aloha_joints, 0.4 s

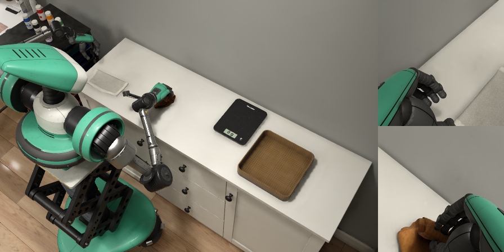R joints 18 36 -38 128 -6 -66 50, 494 -104 850, 38 5 -92, 92 9 38, 17, tips 15 29 124, 21 61 126, 4 63 126, -13 66 123, -29 66 111. L joints 6 75 5 121 79 -62 16, 459 297 930, -7 -17 -98, -96 28 2, 35, tips 15 -23 124, 21 -72 125, 4 -73 125, -13 -72 121, -28 -74 109. Torso joints 230. Base. Camera -383 -977 2328, 45 37 -82, 59 -81 -5
[0.097, 1.308, 0.086, 2.106, 1.377, -1.086, 0.282, 0.36, 0.015, -0.023, 0.124, 0.021, -0.072, 0.125, 0.004, -0.073, 0.125, -0.013, -0.072, 0.121, -0.028, -0.074, 0.109, 0.321, 0.635, -0.660, 2.232, -0.108, -1.156, 0.866, 0.18, 0.015, 0.029, 0.124, 0.021, 0.061, 0.126, 0.004, 0.063, 0.126, -0.013, 0.066, 0.123, -0.029, 0.066, 0.111, 0.230, 0.000, 0.000, 0.000]

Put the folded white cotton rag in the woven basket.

[0.143, 1.291, -0.005, 2.124, 1.324, -1.062, 0.312, 0.36, 0.015, -0.022, 0.124, 0.020, -0.071, 0.125, 0.004, -0.071, 0.125, -0.013, -0.072, 0.122, -0.028, -0.074, 0.109, 0.461, 0.578, -0.630, 2.193, 0.202, -1.433, 0.734, 0.36, 0.015, 0.021, 0.125, 0.021, 0.071, 0.126, 0.004, 0.072, 0.125, -0.012, 0.072, 0.121, -0.028, 0.074, 0.110, 0.230, 0.000, 0.000, 0.000]
